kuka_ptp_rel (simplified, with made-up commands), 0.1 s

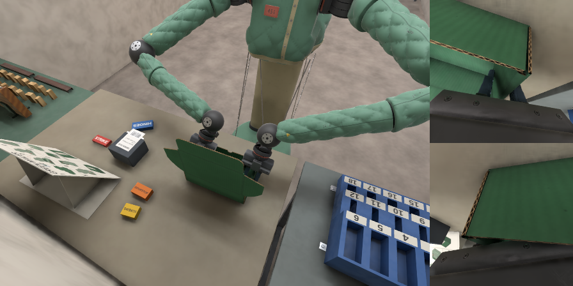R joints 65 38 -91 108 -149 83 -107, 776 -134 26, 53 -20 -82, -1 97 -24, 30. L joints 84 39 -114 110 40 -56 94, 775 110 40, 52 -11 -85, 0 99 -13, 30. Torso joints 744. Base. Camera 1186 187 781, -56 -30 -77, -43 90 -3

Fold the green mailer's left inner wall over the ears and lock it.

L: PTP_REL {A1 0.73, A2 -1.44, A3 -1.32, A4 -0.19, A5 -0.47, A6 -3.03, A7 0.19}
L: GRIP(30.1)
